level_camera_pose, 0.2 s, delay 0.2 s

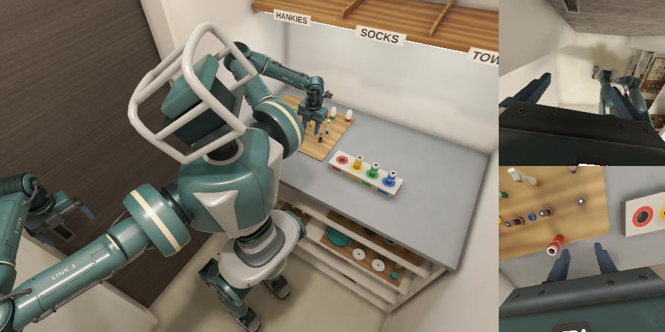R 190 807 867, 0 100 0, 77 0 -64, 46. L -592 692 382, 0 100 0, 72 0 70, 110. Base. Camera 943, -7 76 64, 100 9 0
R548702467500600500577500436046 L352673346500600500572500570110 B500500500

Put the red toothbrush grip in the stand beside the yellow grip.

R534705477500600501577501436046
